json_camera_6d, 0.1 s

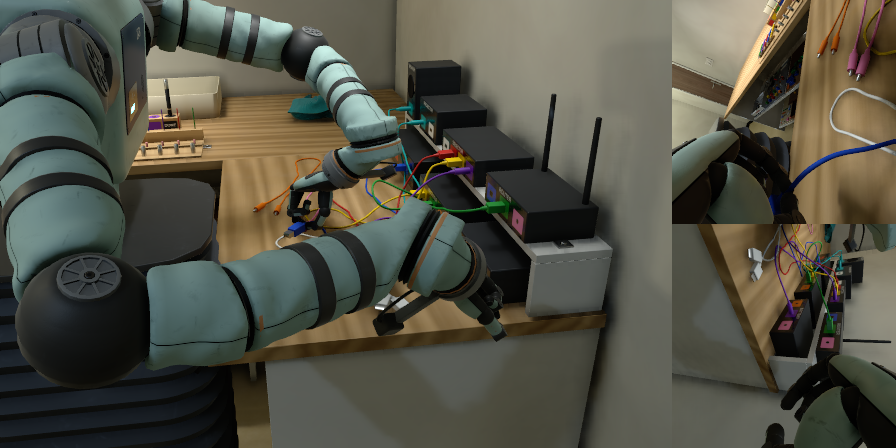R 188 115 711, 63 73 27, 12 -43 90, 8, tips 14 25 91, 15 54 92, 5 37 63. L -56 9 1035, -23 95 23, 83 31 -47, 0, tips 15 -31 90, 17 -43 91, 6 -38 53. Base. Camera 531, -2 -90 -43
{"right": {"position": [0.188, 0.115, 0.711], "rotation": [-0.770, 0.530, 0.354, 0.118, -0.427, 0.897], "gripper": 0.008, "thumb": [0.014, 0.025, 0.091], "index": [0.015, 0.054, 0.092], "middle": [0.005, 0.037, 0.063]}, "left": {"position": [-0.056, 0.009, 1.035], "rotation": [0.516, -0.084, 0.853, 0.827, 0.311, -0.469], "gripper": 0.000, "thumb": [0.015, -0.031, 0.090], "index": [0.017, -0.043, 0.091], "middle": [0.006, -0.038, 0.053]}, "base": [0.000, 0.000, 0.000]}

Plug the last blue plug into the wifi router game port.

{"right": {"position": [0.188, 0.115, 0.711], "rotation": [-0.770, 0.531, 0.353, 0.118, -0.426, 0.897], "gripper": 0.008, "thumb": [0.014, 0.024, 0.091], "index": [0.015, 0.054, 0.091], "middle": [0.005, 0.036, 0.062]}, "left": {"position": [-0.032, 0.003, 1.030], "rotation": [0.269, -0.123, 0.955, 0.951, 0.192, -0.243], "gripper": 0.000, "thumb": [0.016, -0.038, 0.087], "index": [0.018, -0.036, 0.087], "middle": [0.006, -0.037, 0.053]}, "base": [0.000, 0.000, 0.000]}
